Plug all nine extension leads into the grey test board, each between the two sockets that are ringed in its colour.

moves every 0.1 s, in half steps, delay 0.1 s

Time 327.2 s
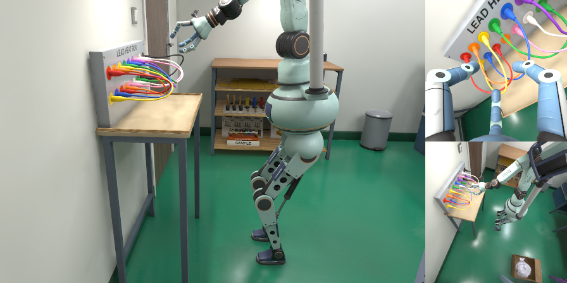C522 R467530599418557504556578528061t500461646i533519646m467519646e577439628

hold
hold
hold
hold
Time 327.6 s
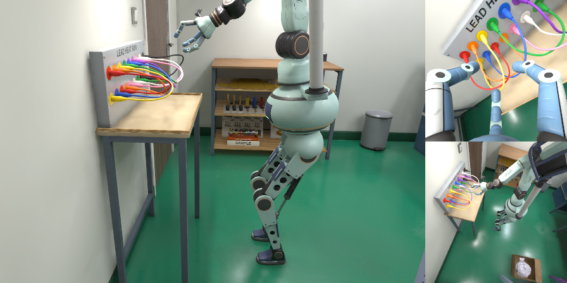C522 R469530600418558505556578528062t500461646i533519646m467519646e580438629

hold
hold
hold
hold
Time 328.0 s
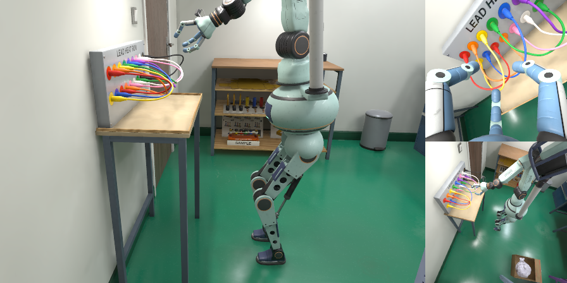C522 R469530600418558505556578528062t500461646i533519646m467519646e580438629

hold
hold
hold
hold
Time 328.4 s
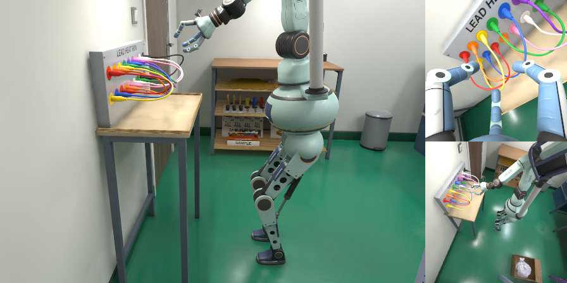C522 R469530600418558505556578528062t500461646i533519646m467519646e580438629

done
